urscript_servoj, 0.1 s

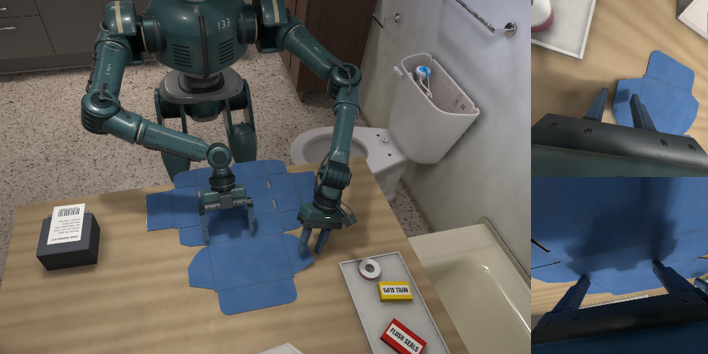R joints 86 13 -108 85 -131 65 -92, 581 -17 18, 59 0 -80, 0 100 0, 110. L joints 82 29 -96 55 -81 47 27, 681 178 25, 40 -33 -85, 0 -93 36, 40. Torso joints 353. Base. Camera 1167 -98 924, -63 19 -75, 24 97 4
servoj([1.5071, 0.2293, -1.8826, 1.4816, -2.2821, 1.1302, -1.6062]) # right
rq_move(0) # right
servoj([1.4283, 0.4997, -1.6781, 0.9609, -1.4224, 0.8276, 0.4767]) # left
rq_move(163) # left
set_torso([0.353])
set_base([0.000, 0.000, 0.0000])

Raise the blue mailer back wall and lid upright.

servoj([1.4893, 0.2281, -1.8879, 1.4637, -2.2717, 1.0993, -1.6279]) # right
servoj([1.4553, 0.4433, -1.7434, 0.9399, -1.5039, 0.8486, 0.5387]) # left
set_base([0.000, 0.000, -0.0001])
